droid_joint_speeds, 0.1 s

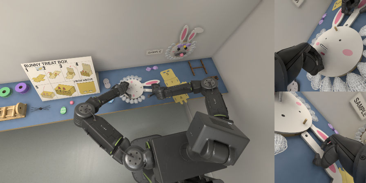R joints 77 25 -110 103 32 -73 100, 511 -51 -1, 1 -4 -100, 100 -6 2, 10, tips 18 23 91, 15 53 92, 5 37 53, -8 36 47, -18 35 43. L joints 88 45 -120 98 53 -28 47, 553 160 15, 1 0 -100, -85 53 -1, 0, tips 13 -34 89, 16 -42 90, 6 -37 56, -8 -35 50, -18 -34 45. Torso joints 764. Base. Camera 99 236 1019, 38 -14 -91, -21 -98 7

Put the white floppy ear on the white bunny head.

[0.06, 0.09, 0.00, 0.01, 0.13, 0.19, -0.24, 1.00, -0.015, -0.004, -0.009, 0.000, 0.000, 0.000, 0.000, 0.000, 0.000, 0.000, 0.000, 0.000, 0.000, 0.000, 0.000, -0.06, -0.02, 0.02, -0.04, -0.05, 0.02, 0.03, 1.00, 0.000, 0.000, 0.000, 0.000, 0.000, 0.000, 0.000, 0.000, 0.000, 0.000, 0.000, 0.000, -0.006, -0.012, -0.016, -0.001, 0.000, 0.000, 0.00]
